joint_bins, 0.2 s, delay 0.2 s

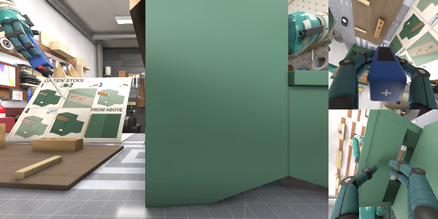R joints 96 34 -32 45 -46 89 -88, 574 6 1229, -26 94 -21, 42 -9 -90, 27, tips 0 -23 145, 12 21 146, -12 21 146. L joints -21 130 19 34 -18 110 15, 399 564 1237, 23 -48 -84, 77 62 -14, 35, tips 0 29 145, 12 -23 146, -12 -23 146. Torso joints 460. Base. Head 25 0. Camera 188 38 1079, 91 42 0, 42 -91 0

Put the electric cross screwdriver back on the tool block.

126 123 130 118 138 133 144 216 128 117 128 128 141 128 128 141 128 157 125 112 138 94 123 113 41 128 128 128 128 128 128 128 128 128 128 128 128 128 128 128
